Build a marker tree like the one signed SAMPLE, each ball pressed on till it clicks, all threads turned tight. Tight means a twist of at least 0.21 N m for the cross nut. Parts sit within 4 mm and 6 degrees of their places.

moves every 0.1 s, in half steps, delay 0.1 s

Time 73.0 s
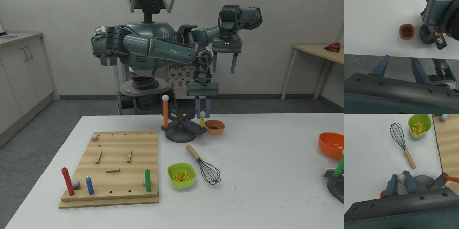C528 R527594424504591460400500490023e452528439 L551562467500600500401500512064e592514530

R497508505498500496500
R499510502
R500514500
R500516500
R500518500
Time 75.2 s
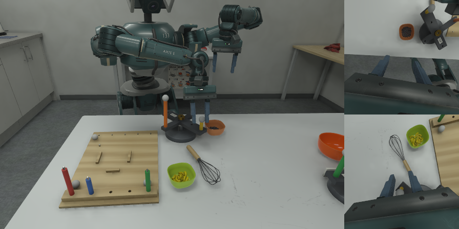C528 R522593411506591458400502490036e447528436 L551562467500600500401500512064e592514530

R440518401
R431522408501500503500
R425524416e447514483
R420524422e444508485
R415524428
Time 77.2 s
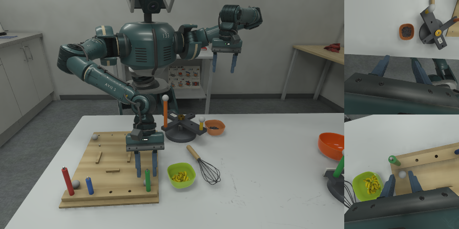C528 R479617371504591460400500490036e415541428 L551562467500600500401500512064e592514530

R501538494
R501522498
hold
hold
R499500502500500500475
hold
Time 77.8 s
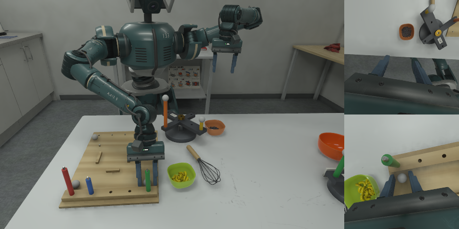C528 R479623369504591460400500490036e417546428 L551562467500600500401500512064e592514530

hold
hold
hold
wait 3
R499482506
R500462512500502500500
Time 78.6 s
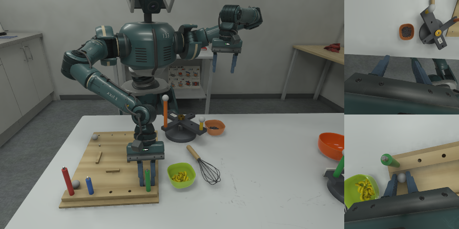C528 R479623369504591460400500490023e417546428 L551562467500600500401500512064e592514530

R500438512500510500500
R503422507500520500500e503456502
R506410490500526500500e519452504
R509412477500530500500e532462505
R509430466500526500500e539478505
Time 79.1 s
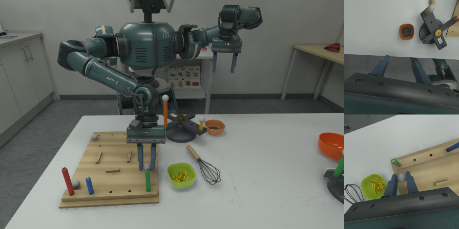C528 R479606371499591459400500502023e417537428 L551562467500600500401500512064e592514530

R506450462500518500500e542486504
R503478464e531500502
R498498471499502502500
R499506483
hold
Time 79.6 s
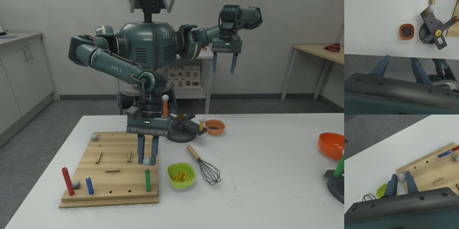C528 R480596362493591460401500516023e425535429 L551562467500600500401500512064e592514530

hold
hold
R498506499
R500510500
R500512500
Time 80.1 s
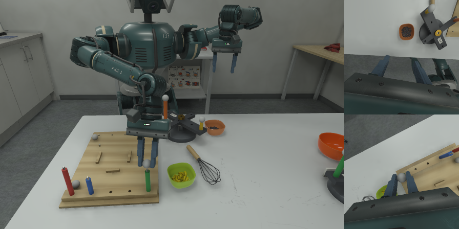C528 R480597361493591460401500516023e426535429 L551562467500600500401500512064e592514530

R500510500
R500512500
R500512500
hold
hold
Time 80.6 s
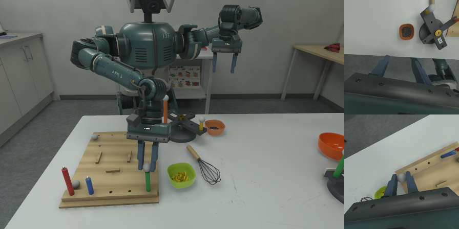C528 R480600361493591460401500516023e426537429 L551562467500600500401500512064e592514530

hold
R500514500502500501500
R498528499503500502500
R497534501504500500500
R496544500506500501500
R495550501
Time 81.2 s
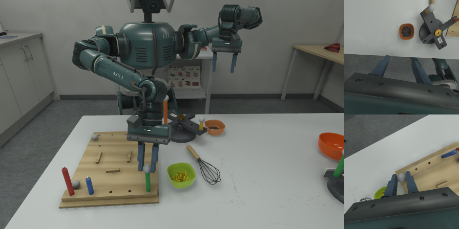C528 R480601361493591460401500516023e427538429 L551561468500600499401500512064e592514530

R496554502507500504500
hold
R495544504
R495528504506500501500
R498512503503500499500
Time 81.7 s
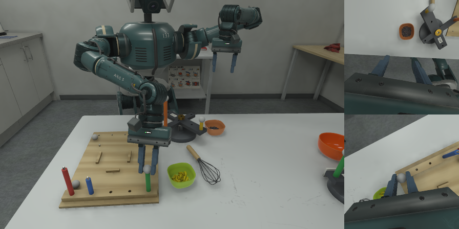C528 R480602361492591460401499516023e428539429 L551562468500600499401500512064e592514530

R498498503
R499486502500500500500
R500476500
R502474501
R500478500e501480503
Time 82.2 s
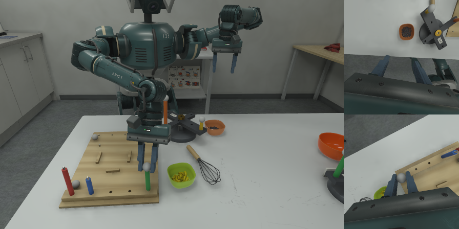C528 R480600361493591460401499516023e426538429 L551562467500600500401500512064e592514530

R500482500e501482503
R500488500
hold
hold
hold
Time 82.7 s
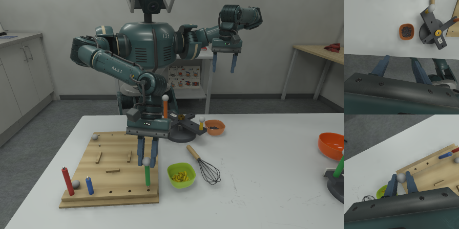C528 R480596361493591460401499516023e426535429 L551562467500600500401500512064e592514530

R497478505
R490458513500502500500
R474452540
R459460569500504500500
R452468592500506500500e413458509
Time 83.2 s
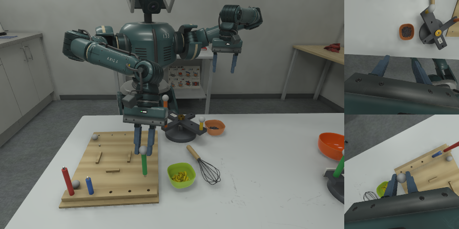C528 R477588367493591460401500517023e421530429 L552562467500600500401500512064e592514530

R456474606502508501500e422460514
R464482616503510499500e437466516
R473484619503510499500e450470517
R481486622502510501500e467474516
R492484623502510501500e486474512
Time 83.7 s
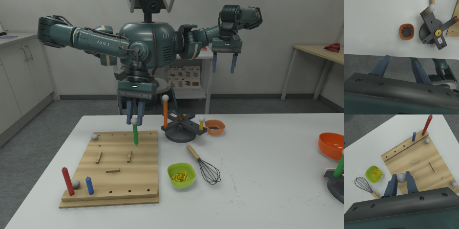C528 R467582396491591460403500524023e402521433 L551562467500600500401500512064e592514530

R504486623502510501500e507474509
R514486622502510501500e525472505
R526488618502510501500e545472503
R536488616500510500500e562472505
R544488614500510500500e579472508
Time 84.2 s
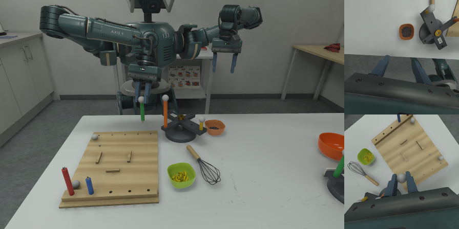C528 R470578427487591461405500532023e404513435 L551562467500600500401500512064e592514530

R553490611502510501500e593472511
R563494605503510499500
R568500596501508498500
R563512577500506500500
R554524558
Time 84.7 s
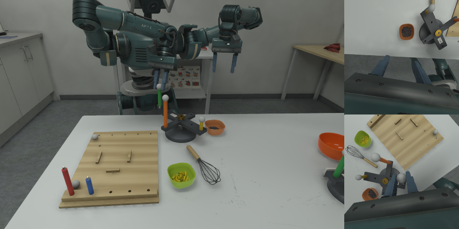C528 R486576454484591462408500540023e429507439 L551562467500600500401500512064e592514530

R534534532501502498500
R515536514
R503524502
hold
hold
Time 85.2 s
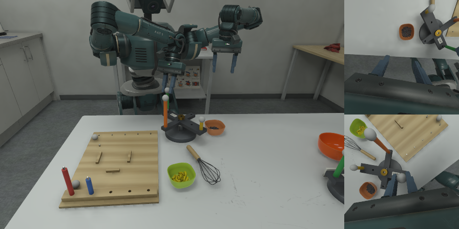C528 R492583460484591463409500541023e442510441 L551562467500600500401500512064e592514530

hold
R501502503
R503506507499500502500
R503510507
R502512504499500502500
R502514501
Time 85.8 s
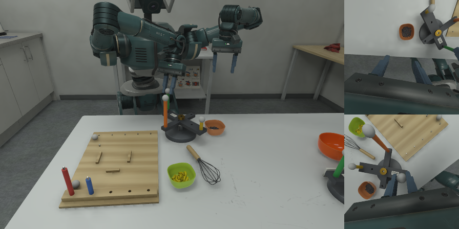C528 R492585461483591462409500541023e444511442 L551562467500600500401500512064e592514530

R500514500
R500518500
R499520502
R500514500
hold
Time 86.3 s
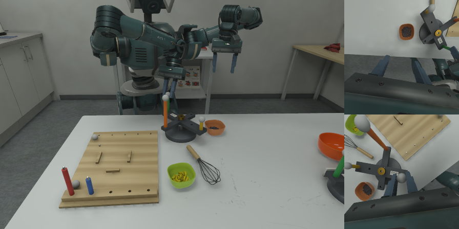C528 R493589461483591462409500541023e445513441 L551562467500600500401500512064e592514530

hold
R500504500500500500513
hold
hold
hold
hold
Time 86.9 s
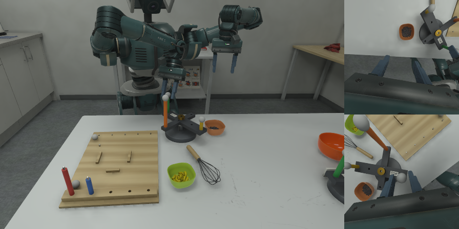C528 R493590461483591462409500541036e446513441 L551562467500600500401500512064e592514530

hold
R498478499
R494458499
R479448492500504500500e466468503
R458454484500508500500e448468497
R431476475500512500500
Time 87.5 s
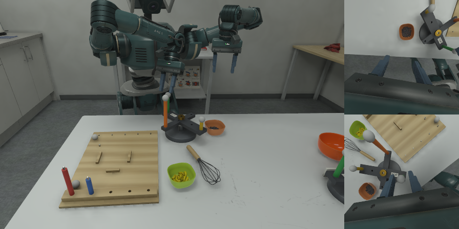C528 R490581460482591462410500543036e442509442 L551562467500600500401500512064e592514530

R410502467500516500500
R399524463500520500500
R399534463502522501500
R400542464502522501500
R402546465500522500500
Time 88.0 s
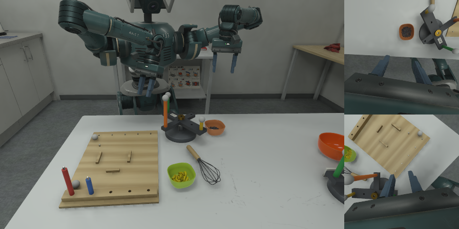C528 R465585451477591466418500557036e419509436 L551562467500600500401500512064e592514530

R402548465500522500500
R405548464500522500500e402532505
R407552465500522500500e407534512
R408552464499522502500
R408554464500520500500e401560525
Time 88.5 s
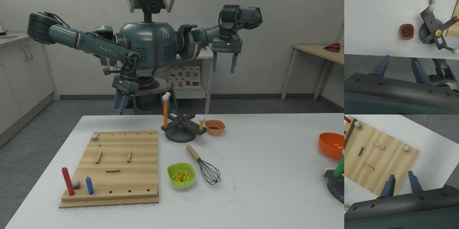C528 R440598442471591472431500572036e393518436 L551562467500600500401500512064e592514530

R412554464500518500500e397578532
R420552466500514500500e405576539
R433546467499510502500e426560538
R454536472499506502500e452546530
R470526480
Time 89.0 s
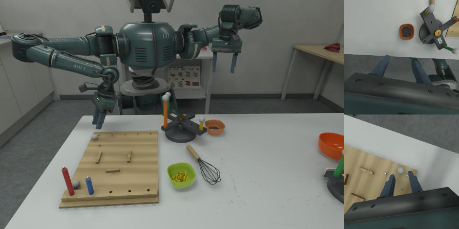C528 R419612433467591477441500581036e368535444 L551562467500600500401500512064e592514530

R486512489
R497502498498500499500
R500500500
hold
R500504500
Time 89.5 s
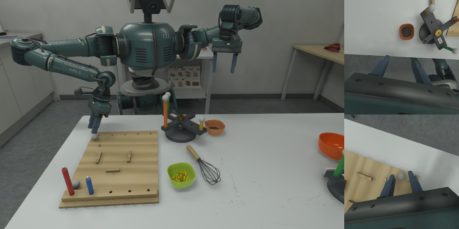C528 R416614432467591476442500581036e364539447 L551562467500600500401500512064e592514530

R504520498
R505538496
R503544495e508530491
R501538498
R500520500
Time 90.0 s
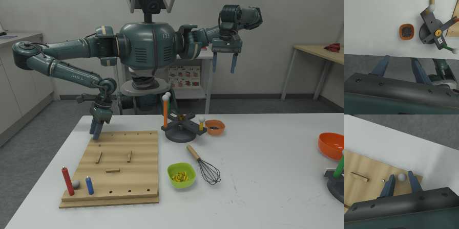C528 R417621431467591476442500581036e366543446 L551562467500600500401500512064e592514530

R500506500
hold
R500500500500500500475
hold
hold
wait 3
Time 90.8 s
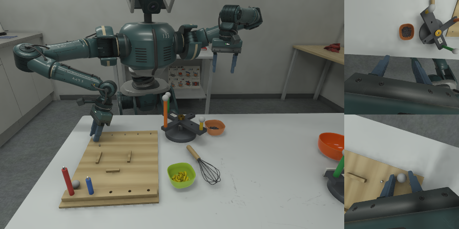C528 R417623431467591476442500581036e366544445 L551562467500600500401500512064e592514530

hold
hold
hold
hold
R503478490
R505454475
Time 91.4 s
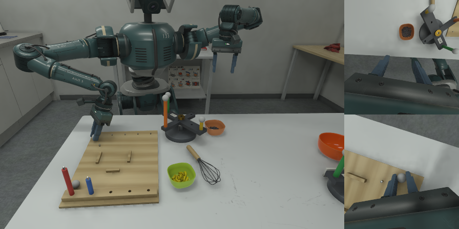C528 R417623431467591476442500581023e366544445 L551562467500600500401500512064e592514530

R512438449
R517432424
R523432407e524464484
R524436398
R524442393
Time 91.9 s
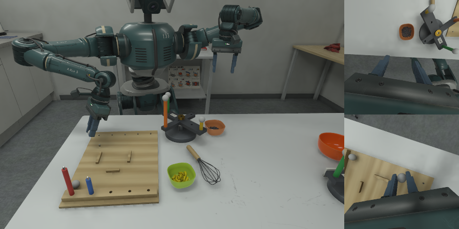C528 R420608416467591477442500581023e368538444 L551562467500600500401500512064e592514530

R522448392
R520454388
R519458386e557482471
R516462384e564484471
R511468383e567490473
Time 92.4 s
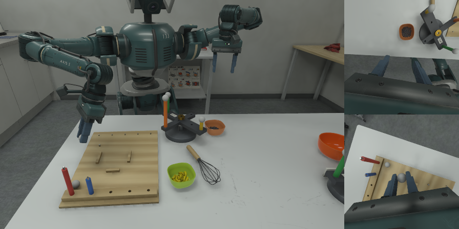C528 R426594387467592477442499582023e381533437 L551562467500600500401500512064e592514530

R502482387e565502476
R495492399e564508478
R486504426
R483512455
R487512478
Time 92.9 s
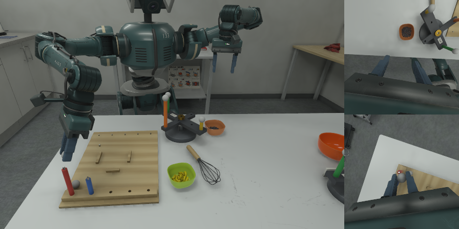C528 R426590360467592477442500582023e397533431 L551562467500600500401500512064e592514530

hold
hold
hold
hold
hold
R499506502
